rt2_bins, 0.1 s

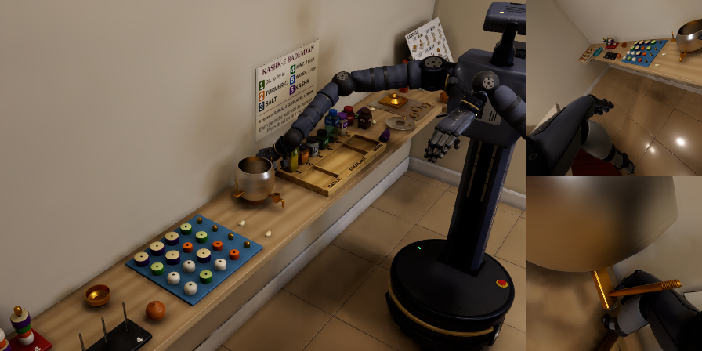R 534 -650 15, -25 -15 -96, 50 -86 0, 21, tips 15 22 124, 15 72 126, 6 43 74, -10 40 66, -22 39 59. L 545 15 367, 0 0 -100, -93 37 0, 96, tips 15 12 123, 21 -106 124, 4 -106 125, -13 -107 122, -28 -104 102. Base. Camera 2032 474 1192, -68 -51 -53, -61 79 1

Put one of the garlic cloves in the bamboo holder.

0 128 128 128 128 128 128 213 128 129 128 128 126 128 128 128 128 128 128 128 128 128 128 128 128 128 128 128 128 0 128 128 128 128 128 128 128 128 128 128 128 128 128 128 128 128 128 128
